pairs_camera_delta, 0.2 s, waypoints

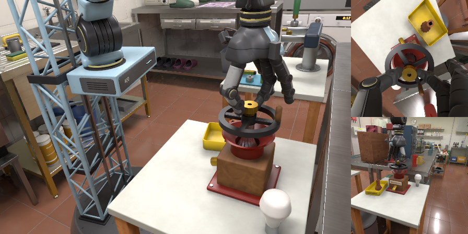R 171 -31 610, 8 86 50, 87 -30 38, 29, tips 0 -28 175, 30 97 176, 0 24 177, -30 97 176. Camera 1357, -8 -86 -50

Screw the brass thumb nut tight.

position x=+0 y=-2 z=-1 rotation rx=-0.1 ry=+0.8 rz=+0.6 grip=+1 thumb thumb_x=+0 thumb_y=+0 thumb_z=+0 index index_x=+0 index_y=+0 index_z=+0 middle middle_x=+0 middle_y=+0 middle_z=+0 ring ring_x=+0 ring_y=+0 ring_z=+0
